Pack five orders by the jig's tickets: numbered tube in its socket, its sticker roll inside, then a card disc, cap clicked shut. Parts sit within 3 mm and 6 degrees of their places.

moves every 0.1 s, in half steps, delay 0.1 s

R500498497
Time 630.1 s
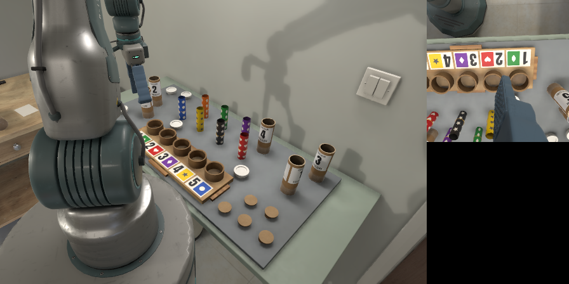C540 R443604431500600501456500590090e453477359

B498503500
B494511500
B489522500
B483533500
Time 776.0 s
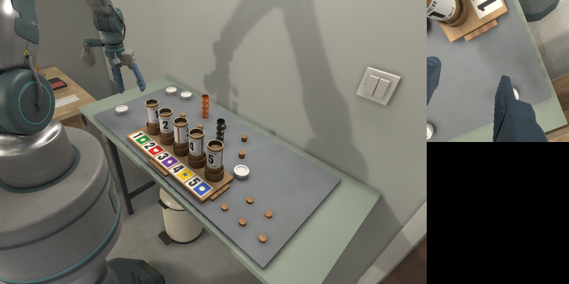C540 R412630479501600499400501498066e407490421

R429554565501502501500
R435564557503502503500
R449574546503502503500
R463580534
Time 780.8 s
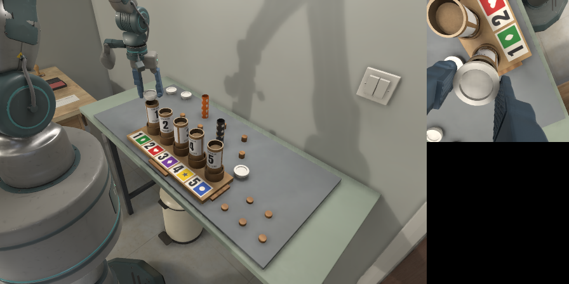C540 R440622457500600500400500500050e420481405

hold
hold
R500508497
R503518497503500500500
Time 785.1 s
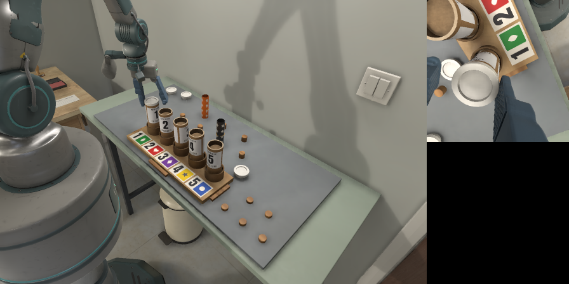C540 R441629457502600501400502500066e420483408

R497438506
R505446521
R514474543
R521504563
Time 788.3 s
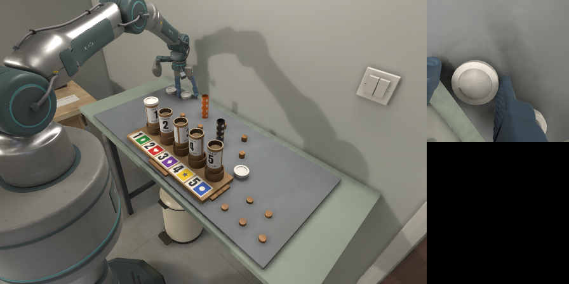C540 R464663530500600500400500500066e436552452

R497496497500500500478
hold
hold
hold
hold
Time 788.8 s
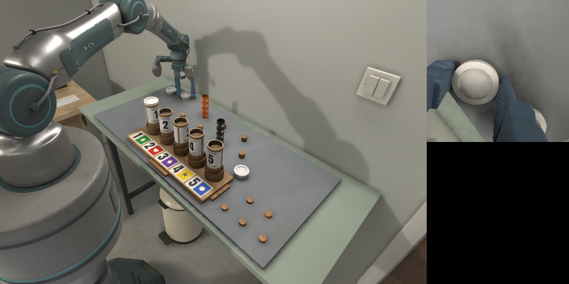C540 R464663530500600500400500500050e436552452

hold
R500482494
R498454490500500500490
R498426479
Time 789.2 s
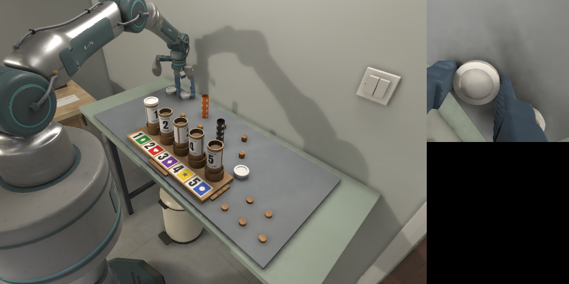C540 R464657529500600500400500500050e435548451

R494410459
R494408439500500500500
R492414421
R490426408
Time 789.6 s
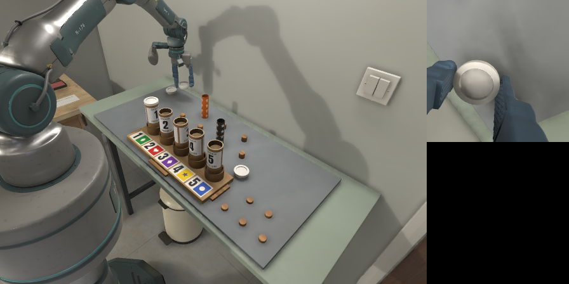C540 R463641518500600501400500500050e434524443

R488436401
R488446396
R488454393
R488462390
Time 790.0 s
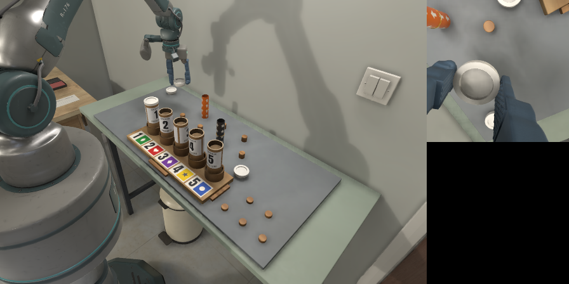C540 R461630497500600501400500500050e432504429

R489466389
R488468387
R488470387
R488474387
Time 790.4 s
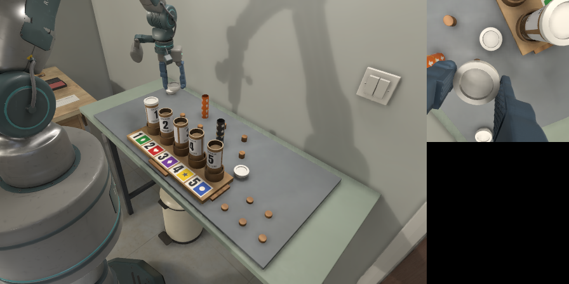C540 R458623474500600501400500500050e429489414

R489476386
R489480389
R489488394
R490498414
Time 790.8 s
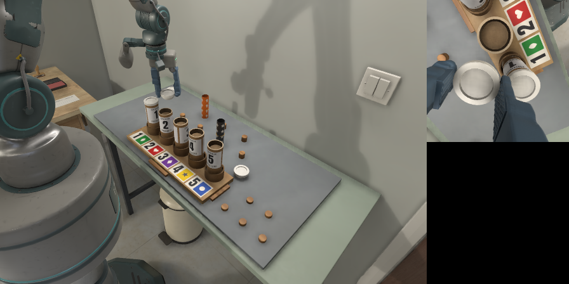C540 R455620448500600501400500500050e426480400

R492510441
R496514469
R498508487
hold
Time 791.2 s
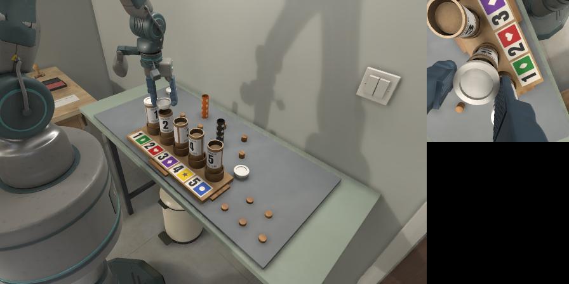C540 R455622443500600500400500500050e426479397

hold
hold
R500508497
R501518499503500500500
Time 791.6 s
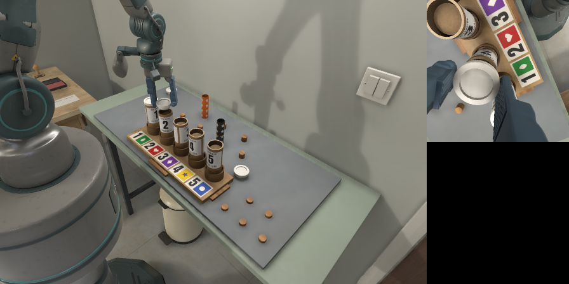C540 R455624442500600500400500500050e426479398

R501522499
R500520497
R500520497
R498522496
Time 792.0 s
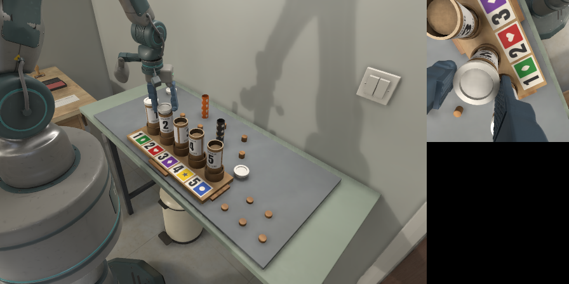C540 R455628443500600501400500500050e429482401

R498524496
R497522497
R497522497
hold
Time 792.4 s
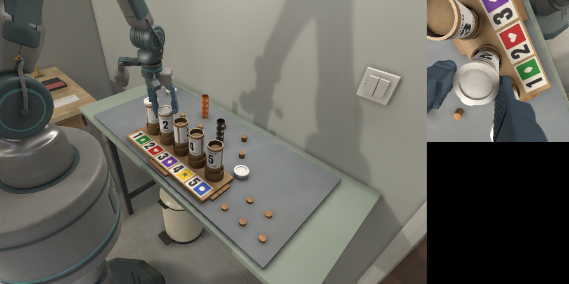C540 R455630443502600501400502500050e429483403

R497510497499500504500
R497500497499500501500
R497492497
R497486494500500500500
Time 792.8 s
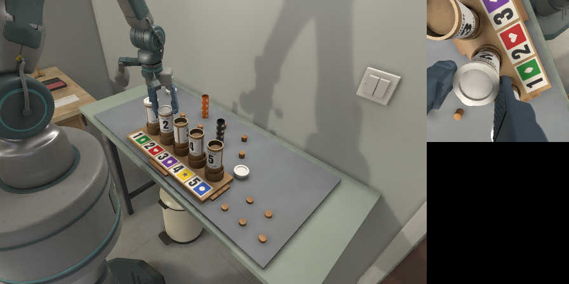C540 R455629443502600501400502500050e429482402

R498484496
hold
hold
hold
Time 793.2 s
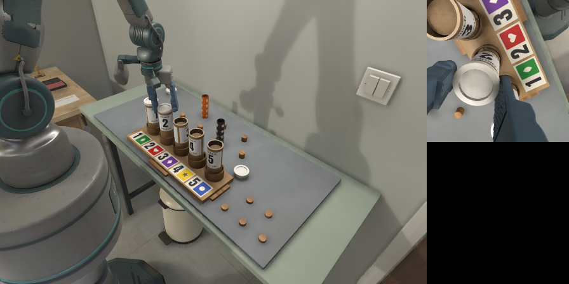C540 R455628443502600501400502500050e428481401

hold
R498502496501500499500
R498506496
R500508497501500499500
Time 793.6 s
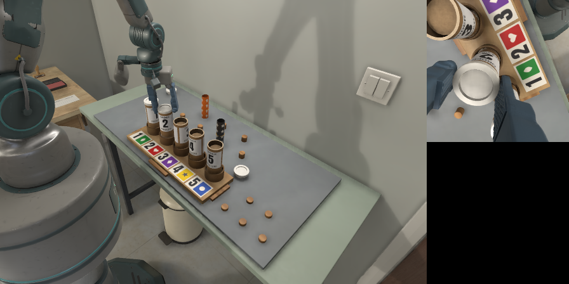C540 R455629442503600501400503500050e428482401

R500506497
R500502497
hold
hold
R500500497500500500516
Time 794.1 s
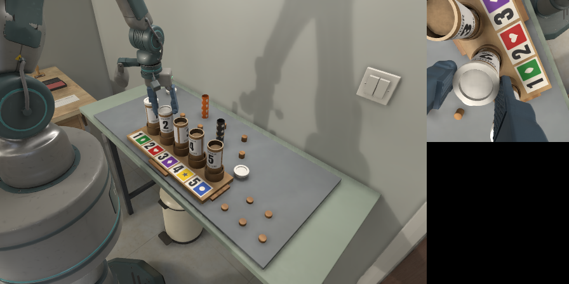C540 R455630442503600502400503500050e429482402

hold
hold
hold
R497484497
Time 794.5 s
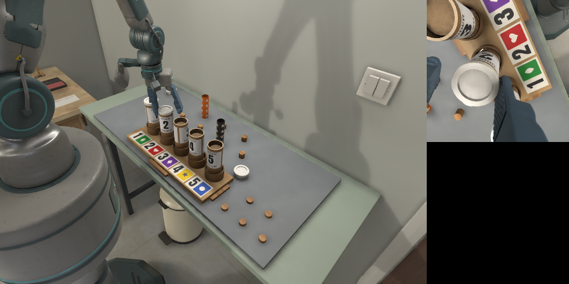C540 R455630443503600502400503500066e429482402

R494460497
R494446503
R493446513500498500500
R494460538500496500500
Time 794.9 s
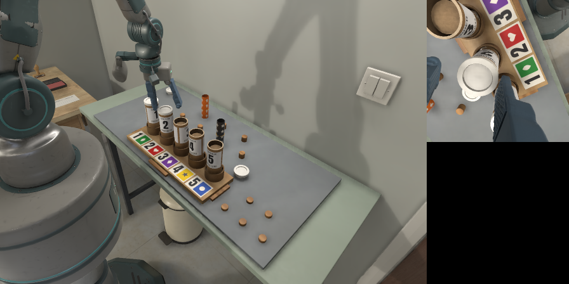C540 R454621444503600502400503499066e424478396

R492476567499494501500
R490494587499492501500
R489508597500492500500
R488518598501492501500
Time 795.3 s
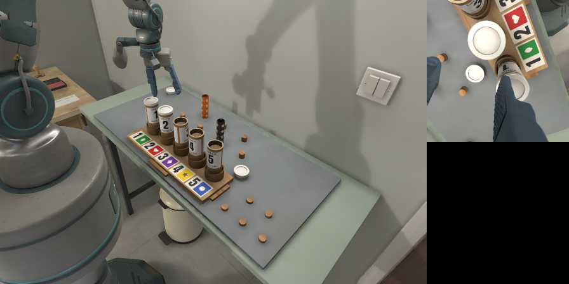C540 R453619459503600501400503495066e424482405

R488524598501490501500
R488526598501490501500
R488528598501492501500
R488528598501492501500
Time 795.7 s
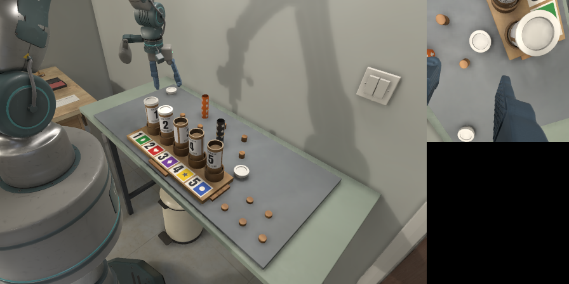C540 R450625483502600500401502488066e425493420

R489530597501490501500
R489532597501490501500
R488534595503492500500
R489534594503492500500
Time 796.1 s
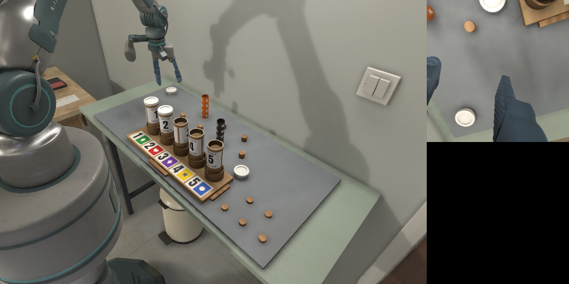C540 R448632502501600500402501482066e425507434

R489536594501490501500
R489540594501490501500
R490546592503492500500
R490550584503492500500
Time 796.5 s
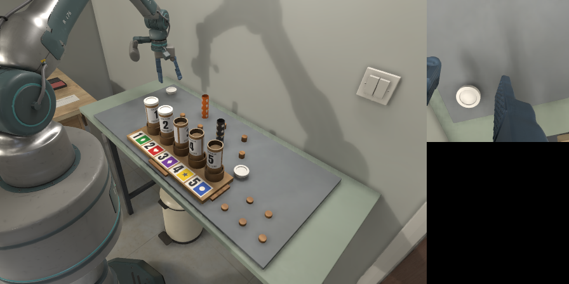C540 R446640523500600499403500475066e425527447

R493554572501494499500
R495552553503496500500
R495546531503496500500
R499530513
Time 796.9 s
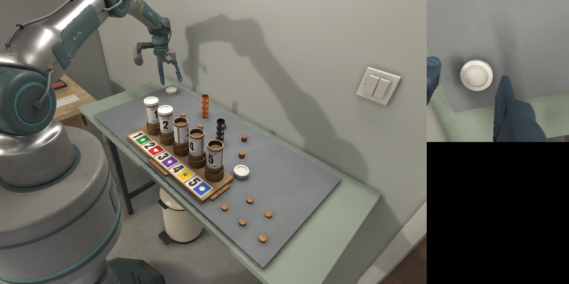C540 R445652537500600499404500471066e425546454

hold
hold
hold
hold
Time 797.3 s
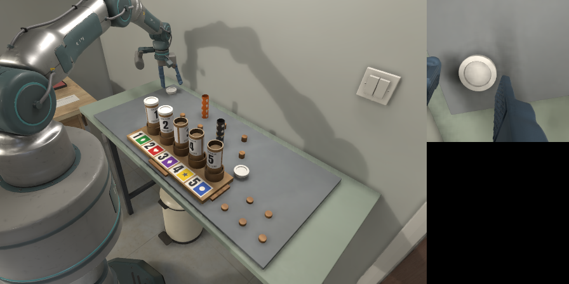C540 R445655538500600500405500470066e425548455

R499516499
R500532497
R501538496
R503528497
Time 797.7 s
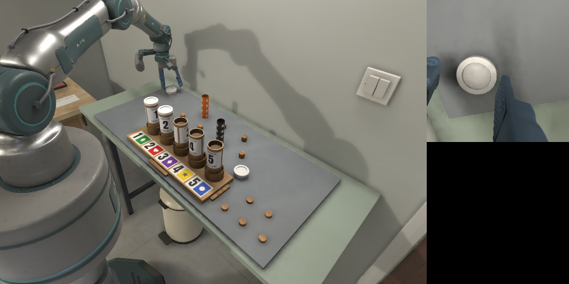C540 R445661538500600500404500470066e425553455

R500514497
R500502497
hold
hold
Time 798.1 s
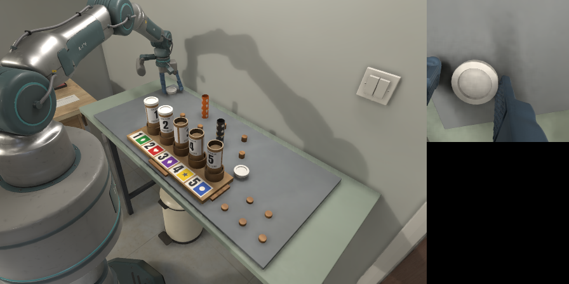C540 R445663539500600500404500470066e425555456

hold
R498496496500500500477
hold
hold
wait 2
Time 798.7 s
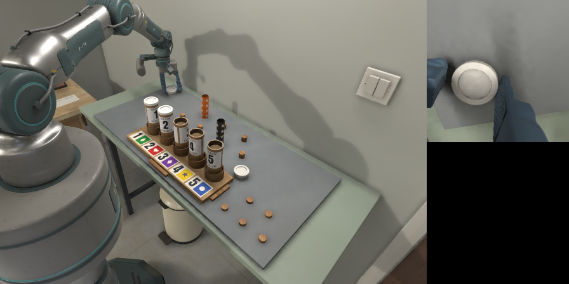C540 R445663538500600500404500470051e425555456

hold
R498492496
R501470487500500500490
R503446476
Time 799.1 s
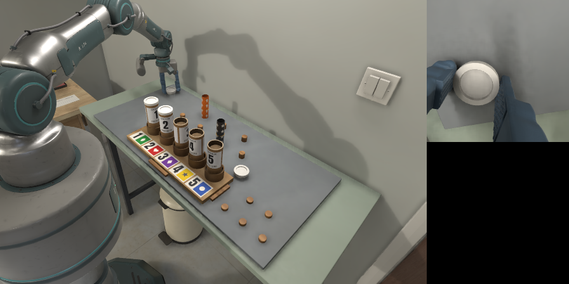C540 R445661538500600500404500470050e425552455

R510428452
R515426429
R520430412
R521438402
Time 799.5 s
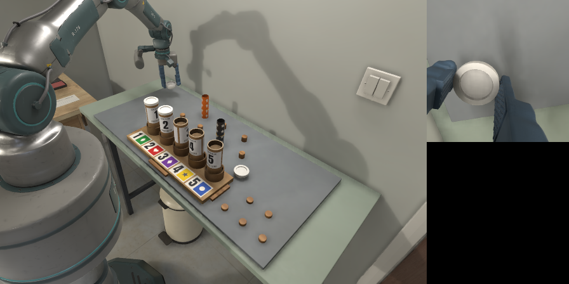C540 R449645522500600501405501470050e427529447

R521446399
R522450397
R523454396
R523456393
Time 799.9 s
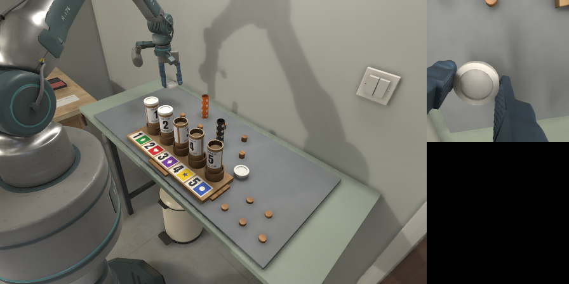C540 R453636503500600501405501470050e429509435

R523460393
R523462393
R523462393
R523464393
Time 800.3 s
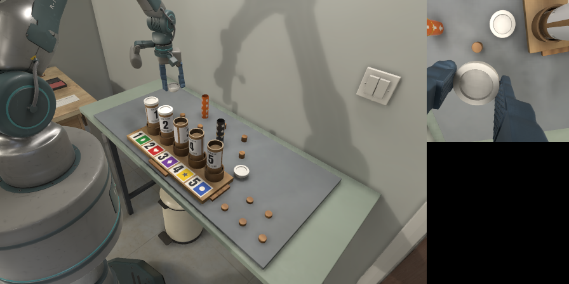C540 R459627478500600501405501470050e430495420

R523466390
R525468392
R525468392
R525470392
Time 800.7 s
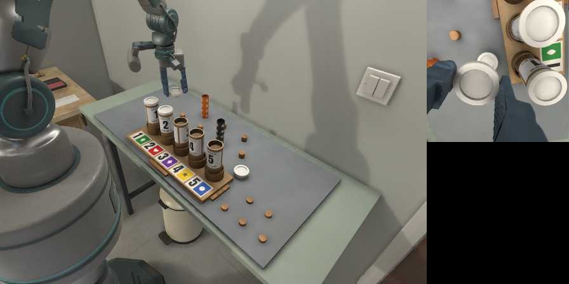C540 R463622458500600501405501470050e430484405

R523474390
R523480390
R523490396
R522500409
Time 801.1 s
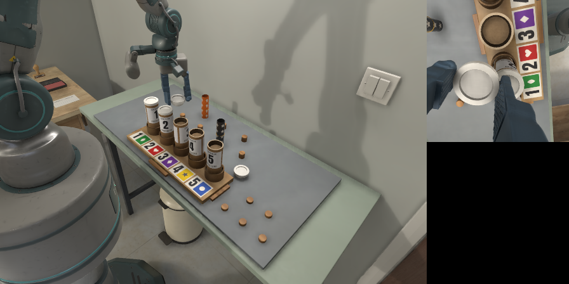C540 R468618436500600501405500470050e430478391

R515514437
R507524463
R504518484
R500506494
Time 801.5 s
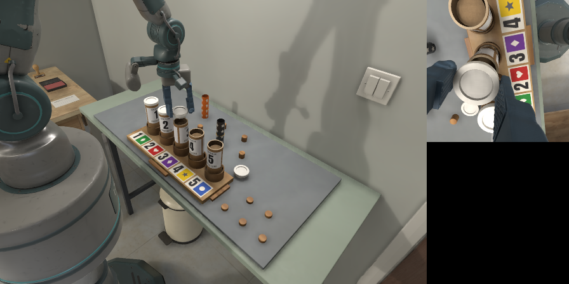C540 R470622426500600500405500470050e433478389

hold
hold
hold
hold
R500498500
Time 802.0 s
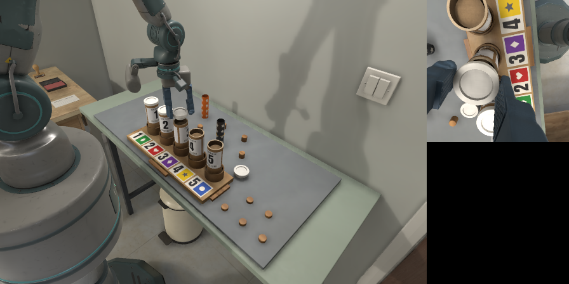C540 R470622426500600500405500470050e433478389

hold
hold
R500498497
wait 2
R498510496501500501500
R498520496503500500500
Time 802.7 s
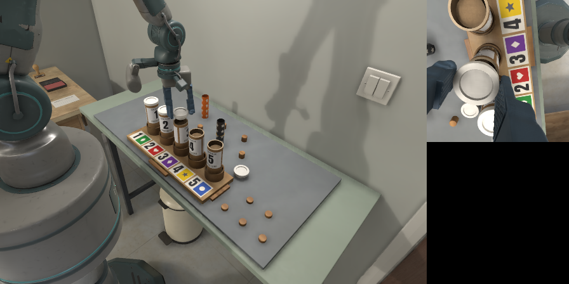C540 R470623426500600500405500470050e434479390

R498522496
R499518499
R499520499
R499522499
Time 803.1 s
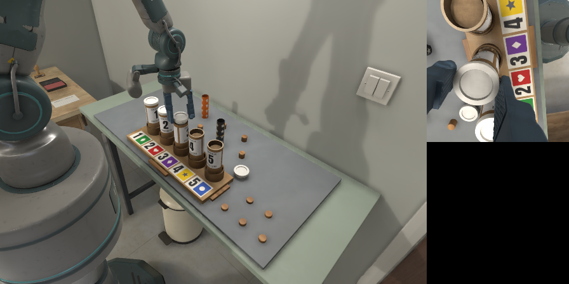C540 R470627426500600501404501470050e436481393

R500526497
R500530497
R501530499
R501524499
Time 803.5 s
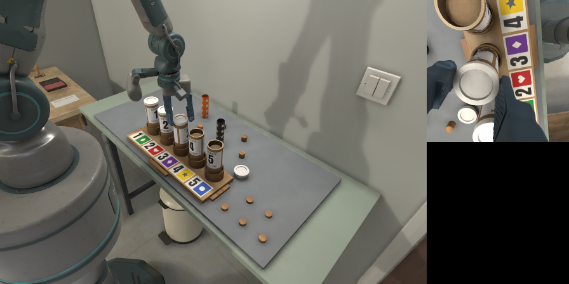C540 R470630426502600502405502470051e438482394

R497508497499500501500
R498500496499500501500
R500492497500500500500
R500486497500500497500
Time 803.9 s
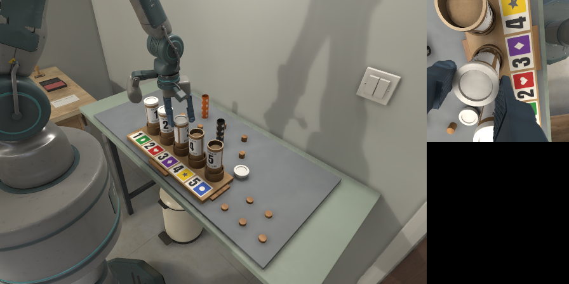C540 R471630426502600502405502470050e437481393

R497486497
R497490497
hold
hold
